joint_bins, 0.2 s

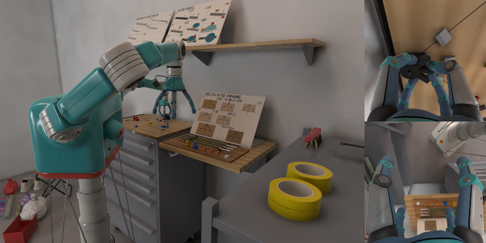R joints 116 55 -77 99 123 -98 -19, 395 -141 270, 0 0 -100, 0 100 0, 126, tips 0 -73 123, 72 0 123, 0 72 123, -72 0 123. L joints 82 103 -110 56 -59 77 -125, 304 769 61, -1 0 -100, 4 -100 0, 29, tips 0 14 122, 28 0 122, 0 -28 123, -14 0 122. Torso joints 479. Base. Camera 407 -978 431, 2 97 -24, 100 -2 0

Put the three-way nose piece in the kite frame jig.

128 128 128 128 128 128 128 255 128 128 128 128 128 128 128 128 128 128 128 128 125 126 127 129 128 124 131 29 128 128 128 128 128 128 128 128 128 128 128 128 128 128 128 128
